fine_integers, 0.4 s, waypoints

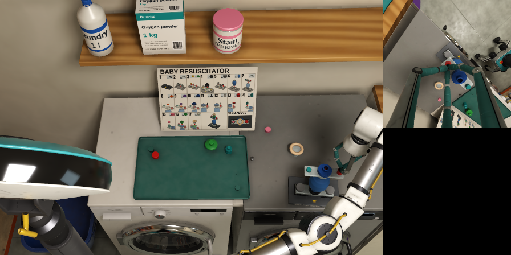R 488 -725 237, 0 0 -100, -27 96 0, 1, tips 0 -4 199, 9 5 199, -5 4 199. Base. Camera -194 -260 1564, 54 5 -84, 4 -100 -4
48814,-72463,23688,4300,-31105,-24,74,0,-407,19898,865,529,19937,-495,355,19906,0,0,0

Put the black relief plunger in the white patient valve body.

48640,-72669,23512,-3562,-31184,-70,0,50,166,19700,-473,-78,19389,570,-4,19506,2,1,0
